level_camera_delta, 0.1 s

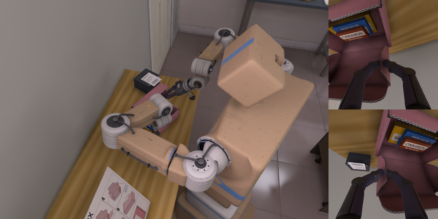R 18 918 875, -65 70 30, -43 -1 -90, 0, tips 0 -7 145, 0 7 147. L -111 917 719, -44 70 57, -79 1 -61, 0, tips 0 7 145, 0 -7 146. Base. Camera 1067, 0 77 64, 100 -1 0

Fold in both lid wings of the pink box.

R508513492503491505501t500514493i500479488 L508513493504509503500t500487493i500521488 B500500500
